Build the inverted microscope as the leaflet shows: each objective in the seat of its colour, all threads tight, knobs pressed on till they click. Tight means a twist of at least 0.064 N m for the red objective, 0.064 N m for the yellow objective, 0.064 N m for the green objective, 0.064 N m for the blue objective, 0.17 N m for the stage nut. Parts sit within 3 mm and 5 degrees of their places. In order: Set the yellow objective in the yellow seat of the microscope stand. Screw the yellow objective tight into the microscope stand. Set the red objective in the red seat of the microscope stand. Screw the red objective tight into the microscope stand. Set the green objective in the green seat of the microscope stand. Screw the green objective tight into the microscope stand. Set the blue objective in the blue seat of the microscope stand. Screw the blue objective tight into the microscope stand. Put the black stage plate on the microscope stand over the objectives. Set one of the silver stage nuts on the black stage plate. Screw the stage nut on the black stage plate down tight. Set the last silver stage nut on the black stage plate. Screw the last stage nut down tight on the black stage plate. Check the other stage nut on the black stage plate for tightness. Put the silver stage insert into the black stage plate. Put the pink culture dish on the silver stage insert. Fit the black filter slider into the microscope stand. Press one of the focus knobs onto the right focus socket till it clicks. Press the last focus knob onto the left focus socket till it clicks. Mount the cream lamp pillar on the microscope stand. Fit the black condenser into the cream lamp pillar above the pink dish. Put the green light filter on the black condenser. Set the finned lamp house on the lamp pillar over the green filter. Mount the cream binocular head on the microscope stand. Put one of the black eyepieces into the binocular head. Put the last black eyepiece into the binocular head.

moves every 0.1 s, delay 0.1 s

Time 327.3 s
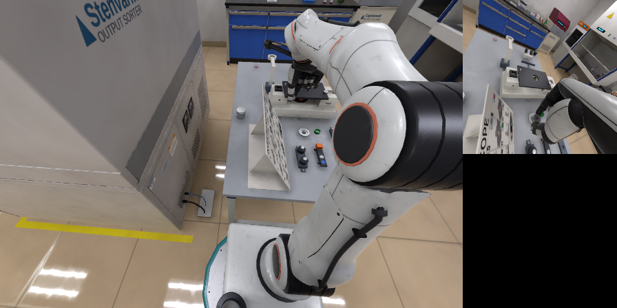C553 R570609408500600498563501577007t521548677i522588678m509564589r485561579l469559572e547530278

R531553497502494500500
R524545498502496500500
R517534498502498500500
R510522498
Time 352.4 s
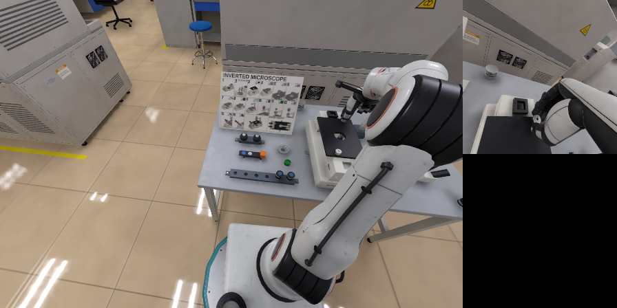C554 R636639405503600504561495579013t521545676i534581678m509579677r486557586l470557578e564543292

R499499499500504500500i496483494r500501496l500501497
R499499499500507500500t504532488i496482493m499486493l500501497
R499499499500509500500t505533488i496481493m499485493r499501497l500501497
R499499499500509500500t505534487i496480492r499502498
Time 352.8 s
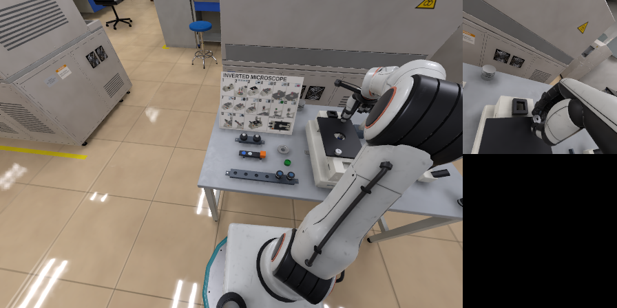C554 R636639405503600503566496575012t520546676i534581678m508578677r486558581l469559574e564543293

R499499499500509500500
R499499499500509499500t506534487r500502499
R499499500499509499500
R499499500499510500500
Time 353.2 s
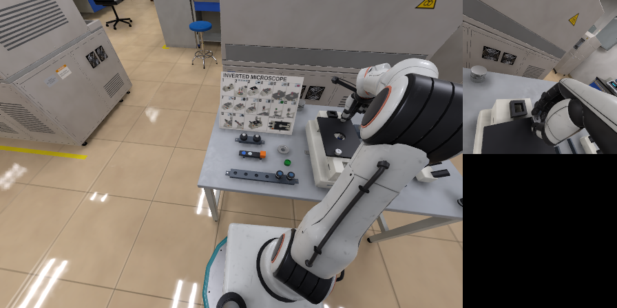C554 R636639405504600503576495565011t520546676i535580678m508578677r486560580l469559573e562543294

R499499500500510500500
R499499500500509500500
R499499500500509500500
R499499500500509500500
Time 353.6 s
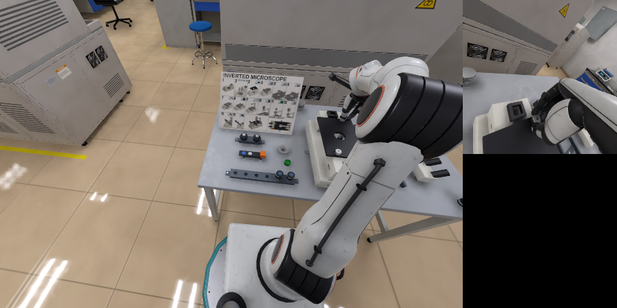C554 R636639405504600502584496553011t520546676i535580678m508578677r486561580l469559572e562544296

R499499500500509500500
R499499500499509500500
R499499500499509500500
R499499500500510499500t507534488i494479492
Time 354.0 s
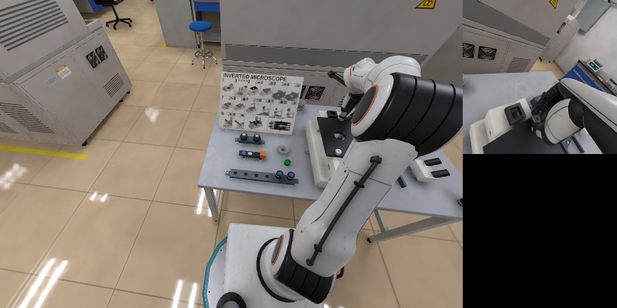C554 R636639405504600502591496541011t520546676i535580678m508578677r486561580l469559572e561545298

R499499500500510499500
R499499500500509500500
R499499500500509500500
R499499500500509500500
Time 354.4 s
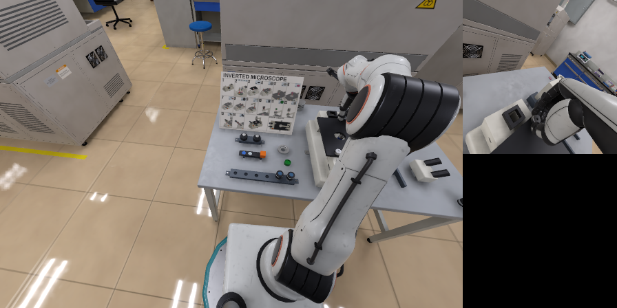C554 R636639405505600502596495528012t521546676i535580679m508577677r486561580l469559572e561546301

R499499500500509500500
R499499500499509500500
R499499500499509500500
R499500500500510500500
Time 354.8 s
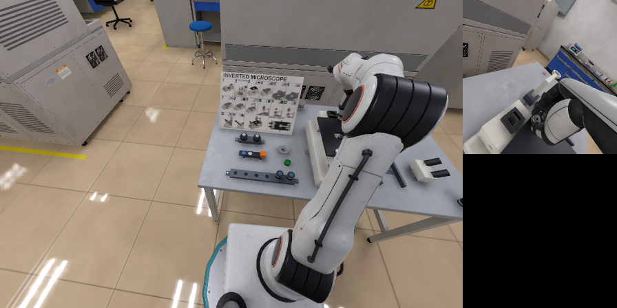C554 R636639405505600501599495515011t521546676i535581679m508577677r486561580l469559572e561549304

R499500500500510500500t507534487i494478490m500487493
R499500500500509500500
R499500500500509501500
R499500500500509501500
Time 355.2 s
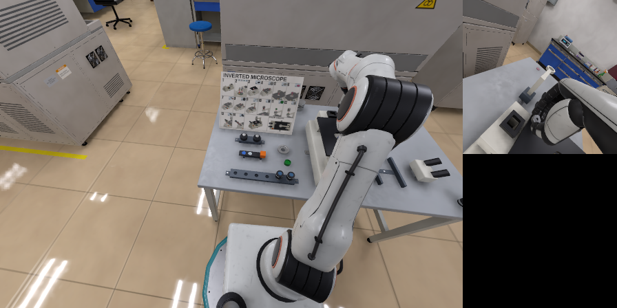C554 R636639405505600500600495501012t522546676i533582679m509577677r486561580l469559572e562551307

R499500500499509500500
R499500500499509500500
R499500500500509500500
R499500500500509500500
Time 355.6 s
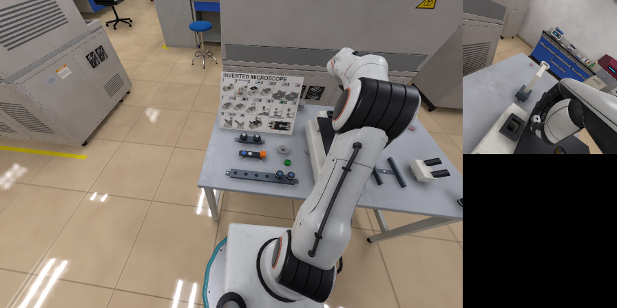C554 R636639405505600499599495487012t522546677i533582679m509577677r486561580l469559572e562554311

R499500500500510500500m499488495
R500500500499510500500
R500500500499509500500
R500500500500509501500
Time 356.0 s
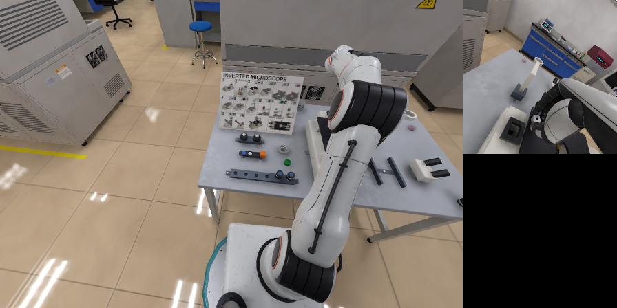C554 R636639405505600498596495473012t522546677i533582679m508577678r486561580l469559572e563558315

R500500500500509501500
R499500500500508500500
R499500500500505500500
hold
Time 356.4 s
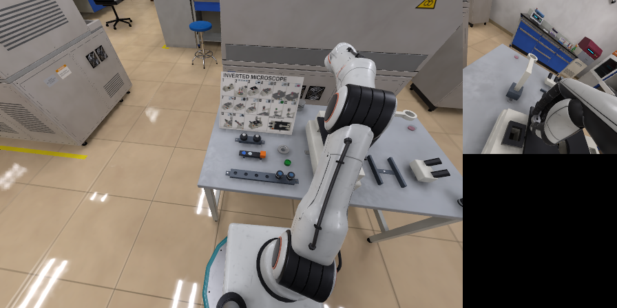C554 R636639405504600498592495461012t522546676i533582679m508577678r486561580l469559572e564562319

Rt504534487m500489494
hold
Rt503526491i497482493m500491495
Rt501509498i499494498m500497499
Rt500499500i500501500m500501500
Rt500499500m500501500
Rt500498500i499501500m500502500
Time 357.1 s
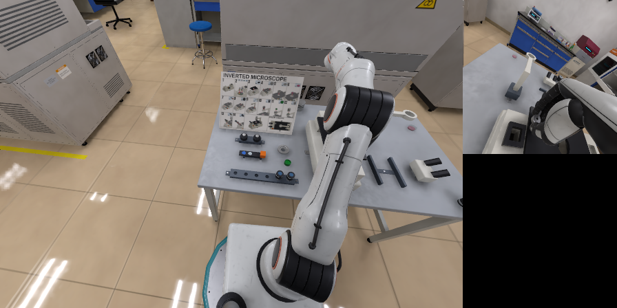C554 R636639405504600498592495460014t522545677i533583679m508578678r486561580l469559572e564562319

R500500500500500500500t500498500i499502500m500502500
Rt500495499i499506499m500507500r500499502l500499502
Rt500492500i500513500m500516500r500498506l500499504
Rt500495500i501508499m501517499r500498505l500498504
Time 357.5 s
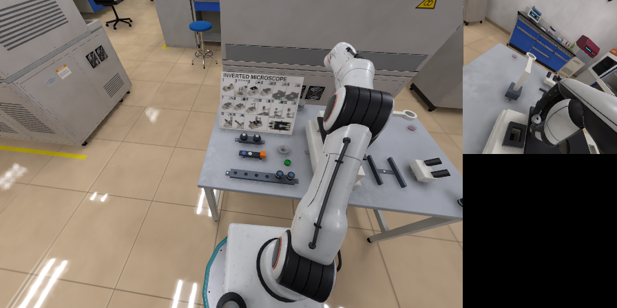C554 R636639405504600498592495460021t522542677i532587679m508582678r486560580l469559573e564562319

Rt499500500m501508500r500498509l501498507
Ri501499499m501500500l501498506
Rt500502500r500499506l500501504
Ri500499500r500500503l501500502
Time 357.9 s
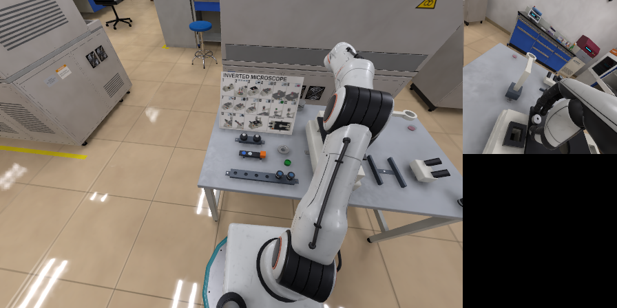C554 R636639405504600498592495460035t521538676i534594678m509595677r486557591l469556582e564562319

Rr500500502l501500502
hold
R500498499t500496500i500504500m500504500l500499502
R499494498500499500500
R498490498500497500500t500497500
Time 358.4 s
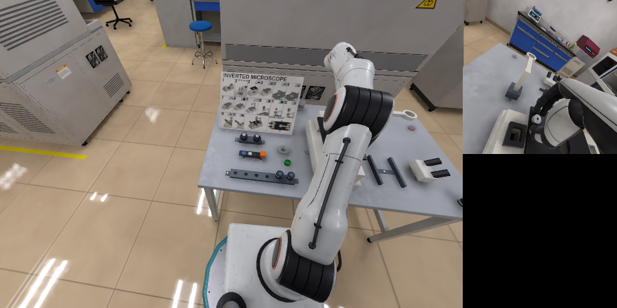C554 R636639405504600498592495460035t521538676i533594678m509595677r486557593l470556584e564562319

R498492499500490500500
R499496500500481500500
R501497499500474500500
R501497499501469500500
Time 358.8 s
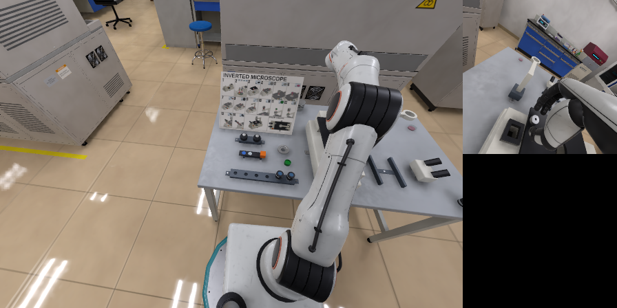C554 R635637405504600498597495475041t521535676i533598678m509598677r486557593l469555585e563557314

R500497499501467500500
R500497499501467500500
R500497499502467500500
R500497499502468500500
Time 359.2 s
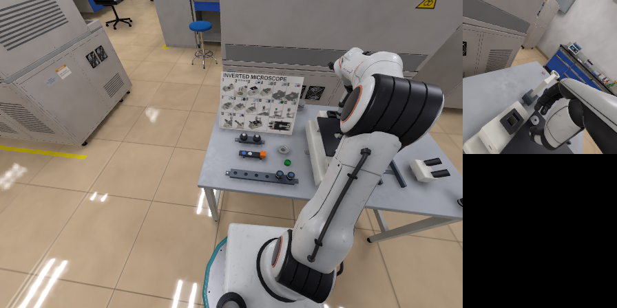C554 R635636405504600499596496529041t521535676i533598678m509598677r486557593l469555585e561546299

R501497498502470500500
R501497498502473500500
R502497499502478500500
R501498499502482500500
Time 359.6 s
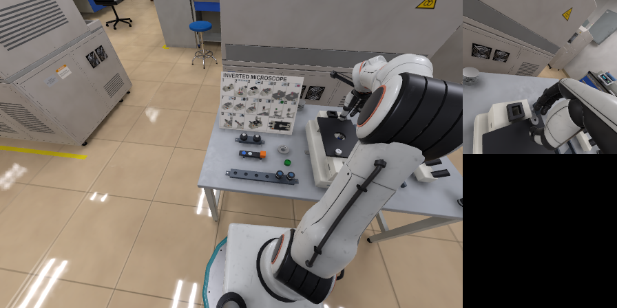C554 R635636405504600501577496563041t521535676i533598678m509598677r486557593l469555585e562543293

R501498499501487501500
R501498499501492501500
hold
R500499498501498500500
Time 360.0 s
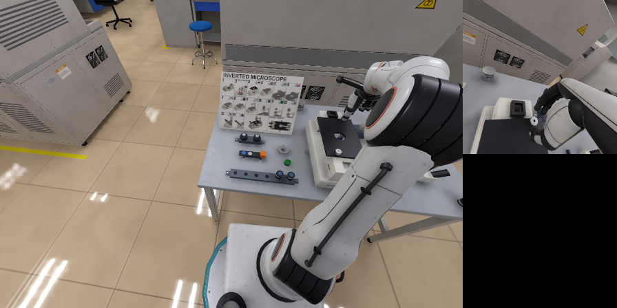C554 R636636405503600503562496578041t521535676i533598678m509598677r486557593l469555585e564543292

hold
hold
R499499500
hold
hold
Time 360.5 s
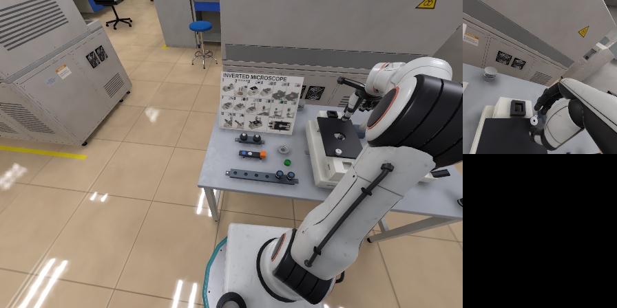C554 R636636405503600503561495579041t521535676i533598678m509598677r486557593l469555585e564543291

R499505499
R499511499t500503500i500498500m500498500
R499509500t500505500i500496500m500496500
Rt500505500i500496500
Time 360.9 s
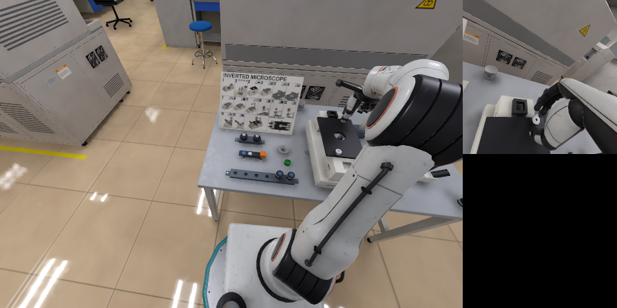C554 R636639405503600503561495579037t521538676i533596678m509596677r486557593l469555585e564543292

Rt500504500i500496500m500496500
Rt500504500i500496500m500496500
Ri500496500m500496500
Rt500499500i500496500m500496500
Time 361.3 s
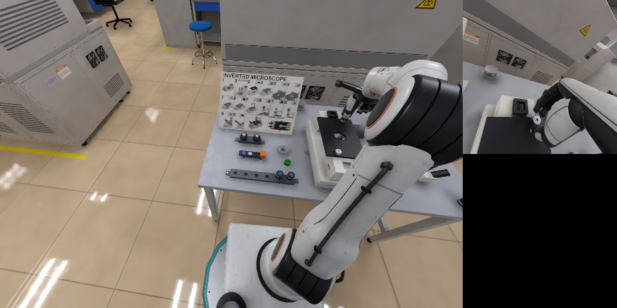C554 R636639405503600503561495579027t522542677i533590678m509591677r486557593l469555585e564543292

Ri500496500m500496500
Ri500496500m500496500
Ri500496500m500496500
Ri500496500m500496500
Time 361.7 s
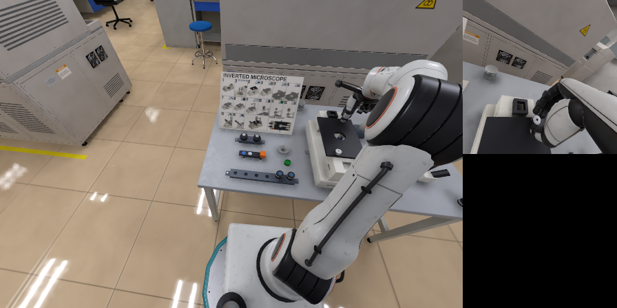C554 R636639405503600504561495579024t521541677i534585678m509586677r486557593l469555585e564543292

Ri500495500m500496500
Ri500495500m500496500
Ri500499500m500496500
R499499498500500501500i500501499m500496500
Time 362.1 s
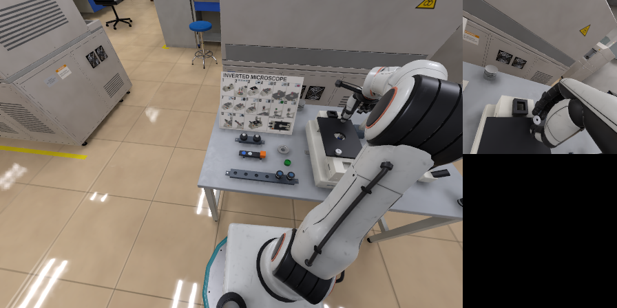C554 R636639406503600504561495579020t521540677i534582678m509581678r486557593l469555585e564543292

Rt500502500i500498499m500501500
Rt501514497i499492498m500495497r500500498l501500498
Rt502526492i497486495m499489494r500500496l501501496
Rt503534488i496482493m499484492r500500496
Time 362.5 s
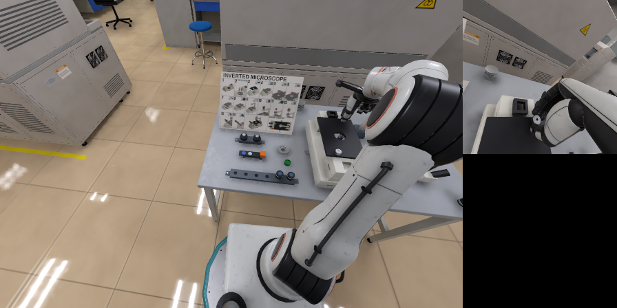C554 R635639405502600503561496579015t521544676i534581678m509580677r486557591l470556583e564543292

R500499499t503532488i496482493r500500496l501501496
Rr500500496l501501496
Rt504529490i496483494m499487494r500500496
Rt503521494i497487496m499490496r500501496l500501497
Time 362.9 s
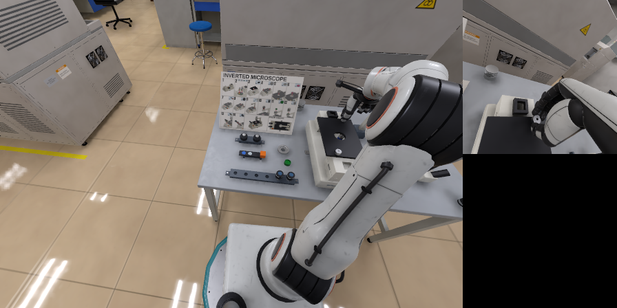C554 R636639405502600503561496579013t521545676i534581678m509579677r486557587l470557578e565543292

Rr499501496l500501497
Rt502522493i497486495r499501496l500501497
Rr499501497l500501497
R499499499500504500500
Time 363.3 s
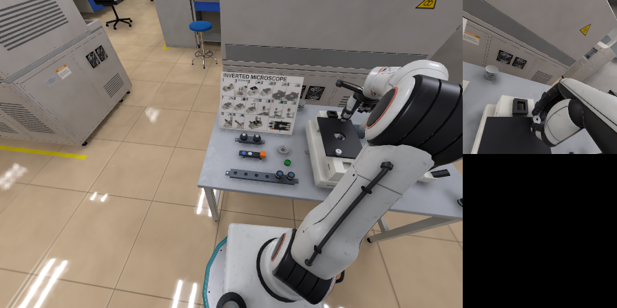C554 R636639405502600504561496579014t521545676i534581678m509579677r486558581l469559574e565543292

R499499499500507500500r500502498l500501498
R499500499500509500500
R499499499500509500500t503526491i497485494m499489494r500502499
R499499499500509500500t504529490i497483494m499487494
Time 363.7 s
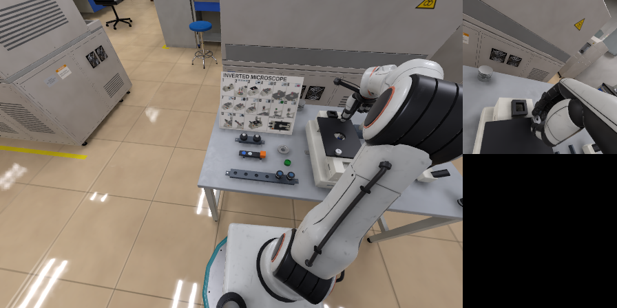C554 R636639405502600504569496572014t521545676i534581678m509579677r486560580l469560572e564543293

R499499499500509499500t504532489i496482493m499486493
R499499499500509499500
R499499499499509500500t504532488
R499499499499509500500r499501499
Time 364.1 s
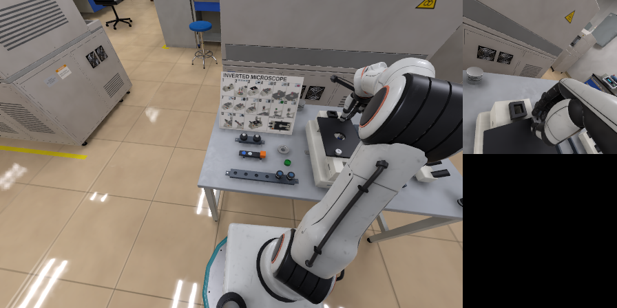C554 R636639405503600503579496561013t521545676i534580678m508579677r486560580l469560572e562543294

R500499499500509500500
R500499499500509500500
R499499500499509500500
R499500500499509499500
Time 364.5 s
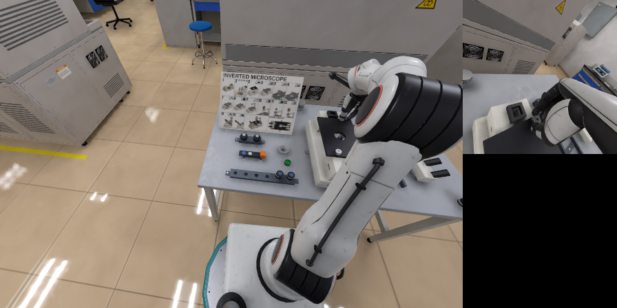C554 R636639405503600503587496549013t521546676i534580678m508579677r485561579l469560572e562544296

R499500499500509499500
R499499499500509500500
R500499499500509500500t504531489i496481492
R499499499500509500500
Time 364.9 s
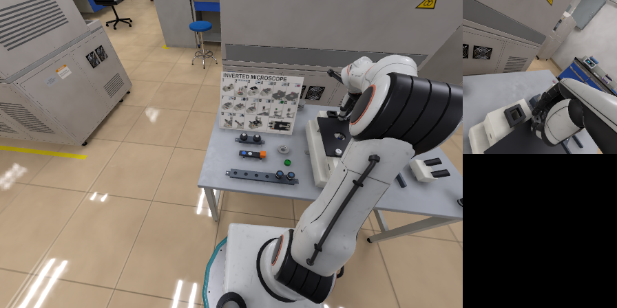C554 R636639405504600502593495537012t521546676i534580678m508579677r485561579l469560572e561545298

R499499500500510500500
R499499500499510500500
R499499499499509500500
R499500499500508500500
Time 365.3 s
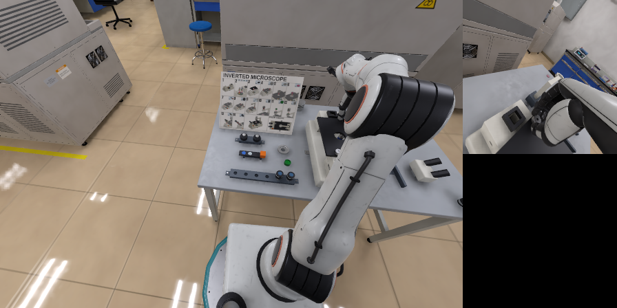C554 R636639405504600501597495524012t521546676i535580678m508579677r485561579l469560572e561547301

R499500499500509500500
R499500499499509500500t504528490i495483493m500488494
R499500499499509500500t504531488i495481492m500486493
R499500499500509500500
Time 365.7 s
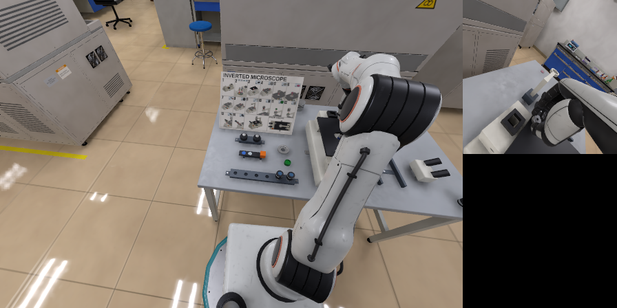C554 R636639405505600501599495511013t521546676i534580678m508579677r485561579l469560572e561549304

R499500499500509500500t504531489
R499500499500509500500
R499500499499509500500
R499500500499509501500
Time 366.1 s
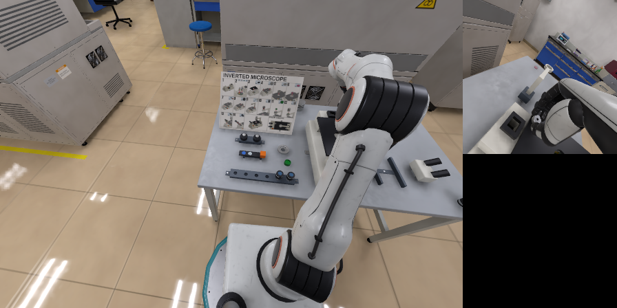C554 R636639405505600500600495495012t521546676i535580678m508579677r485561579l469560572e562552308

R499500499500509501500
R499500499500505500500
hold
hold
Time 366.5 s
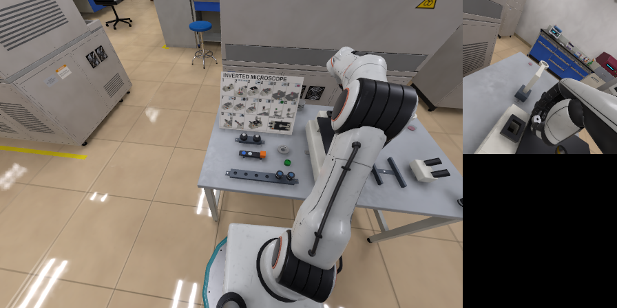C554 R636639405505600500599495487012t521546676i535580678m508579677r485561579l469560572e562554311

Rt502516495i497490496m500493497
Rt500499500i500499500m500499500
Ri500501500m500501500
Rt500499500i500501500m500501500
Rt500499500i500502500m500502500
Rt500498500i500502500m500502500
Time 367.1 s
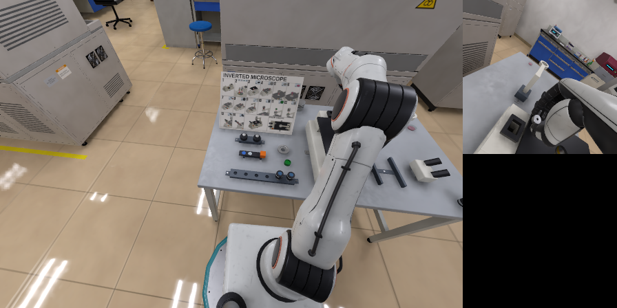C554 R636639405505600500599495487017t521544676i535583679m508582678r485561579l469560572e562554311

Rt500492500i500513500m500512500r500498505l501498505
Rt500494500i500514499m501514499l500498504
Rt500498500i499508499m501510500r500498510l501497508
Ri499500500m501502501l500499505
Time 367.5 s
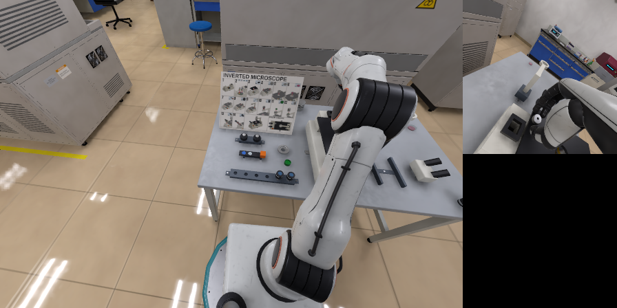C554 R635639405504600500599496487036t521537676i535596678m508594677r485559584l469558576e562554311

Rr500500505l500500504
Rm500498500r500500503l501500502
Rr500500503l501500502
Rt500501501l501500502
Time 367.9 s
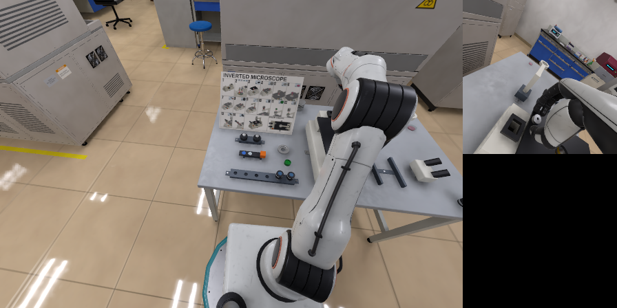C554 R635639405504600500599496487034t521539676i534594678m509594678r485558591l469556582e562554311

Rr500499502l501500502
hold
Rl501499501
hold
R500499499
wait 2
R500494499t500496500i500504500m500504500
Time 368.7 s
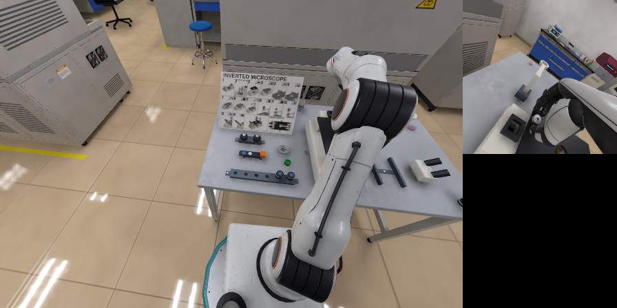C554 R636639405504600500599496487033t521539677i534594678m509594678r486557594l470555584e562554311

R499489499500497500500
R499490500500490500500
R500495499500482500500
R500499499500475500500
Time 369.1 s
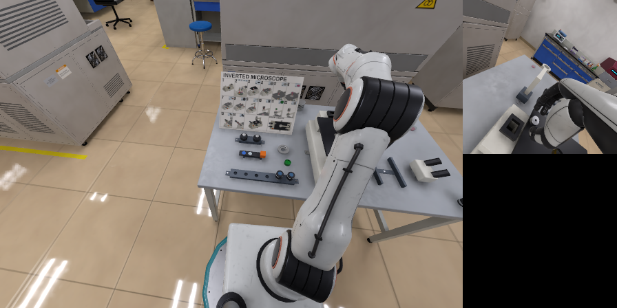C554 R635636405504600500600496498041t521536677i534598678m509598678r486557594l470555584e562552308

R501498499501470500500
R501497499501468500500
R501497498501467500500
R500498499501470500500
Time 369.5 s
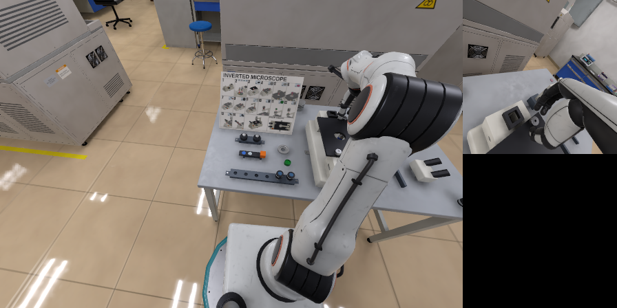C554 R636636405504600500588496547041t521535677i534598678m509598678r486557594l470555584e561544297

R501498499502473500500
R501498499502478501500
R502497498502483501500
R501498498502489500500
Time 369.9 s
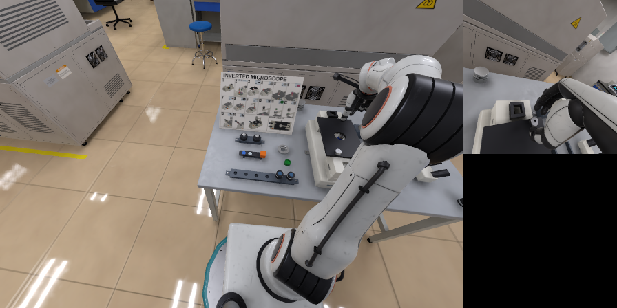C554 R636636405503600502567496574041t521535677i534598678m509598678r486557594l470555584e563543292

R501498499501493500500
R500499499501496500500
R500499499501498501500
R499500499500499501500
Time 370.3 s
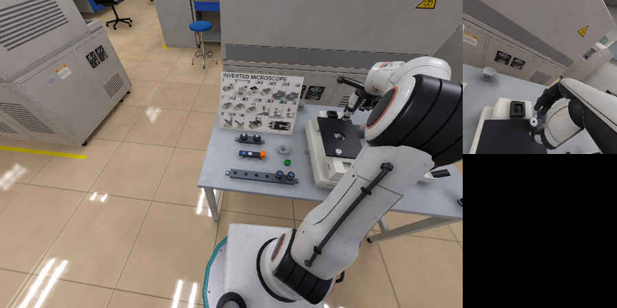C554 R636636405503600504561495579041t521535677i534598678m509598678r486557594l470555584e564543292

hold
R499499499
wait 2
R499503499501500500500
R498506498
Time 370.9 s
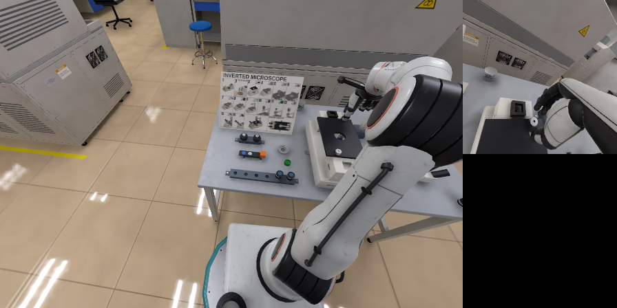C554 R636636406502600503561496579041t521535677i534598678m509598678r486557594l470555584e564543292

R499507498
R500506499
hold
R499501499
